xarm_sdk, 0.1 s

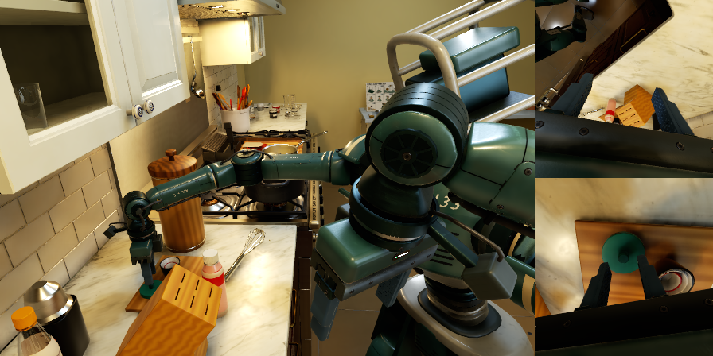R 592 -433 978, 2 0 -100, -27 -96 -1, 36. L 404 194 1290, 2 -26 -97, 100 8 0, 79. Base. Camera 596 434 1565, -36 -85 -38, -91 41 -6
right.set_servo_cartesian([592.2, -432.8, 978.4, -179.7, -1.1, -15.8])
right.set_gripper_position(279)
left.set_servo_cartesian([404.1, 193.5, 1289.6, 179.9, 15.2, 94.5])
left.set_gripper_position(612)
base.move(0.0, 0.0, 0.0)

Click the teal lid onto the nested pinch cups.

right.set_servo_cartesian([594.1, -433.6, 955.7, -179.7, -1.3, -15.8])
left.set_servo_cartesian([404.3, 193.9, 1289.6, 179.9, 15.3, 94.5])
base.move(0.0, -0.1, 0.0)
